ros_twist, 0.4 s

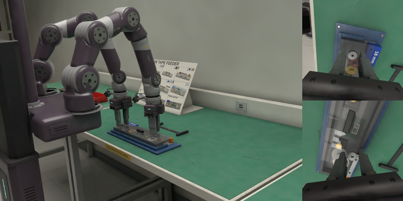R 395 -155 53, 0 0 -100, 86 51 0, 31. L 356 39 54, -1 0 -100, 100 1 -1, 31. Base. Camera -441 -1244 527, 59 77 -24, 78 -62 -6

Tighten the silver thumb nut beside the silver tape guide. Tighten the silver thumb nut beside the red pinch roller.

right_twist: {linear: {x: -0.001, y: -0.001, z: 0.001}, angular: {x: 0.00, y: 0.00, z: 1.98}}
right_gripper: {position: 0.031}
left_twist: {linear: {x: -0.001, y: 0.002, z: 0.000}, angular: {x: 0.01, y: -0.01, z: 2.05}}
left_gripper: {position: 0.031}
cmd_vel: {linear: {x: 0.000, y: 0.000}, angular: {z: 0.000}}
